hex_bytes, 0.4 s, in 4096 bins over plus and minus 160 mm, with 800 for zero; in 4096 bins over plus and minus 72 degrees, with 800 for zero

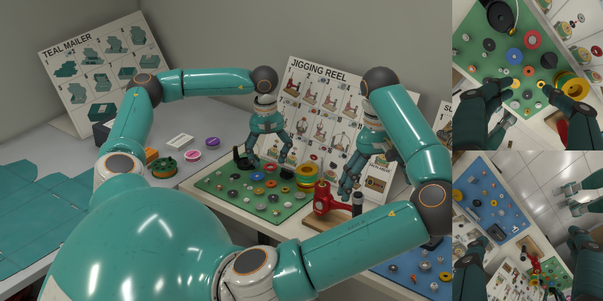R 246 899 1307, 0 100 1, -97 0 -24, 126, tips 0 -75 146, 12 74 147, -12 74 147. L 32 1064 1700, 0 100 0, 100 0 3, 47, tips 0 33 145, 12 -31 147, -12 -31 147. Base. Camera 1153, -4 52 85, 100 8 0

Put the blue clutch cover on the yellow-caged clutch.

8008008008008008000008008008008008008008008008009D56949E38008008009FE800800800800800800800800800800800800
